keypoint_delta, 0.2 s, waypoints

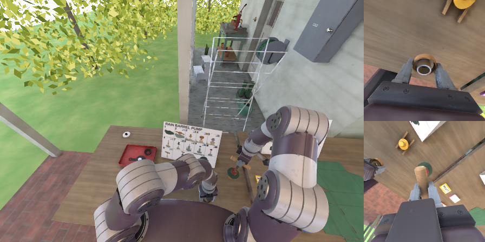R 330 695 345, 0 100 0, 61 0 79, 23. L 144 871 202, 4 98 -21, 99 -1 12, 55. Base. Camera 961, 0 72 69, 100 0 0

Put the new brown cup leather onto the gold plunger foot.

R500498500513500518486500483 L529462611484501493503500509 B500500500
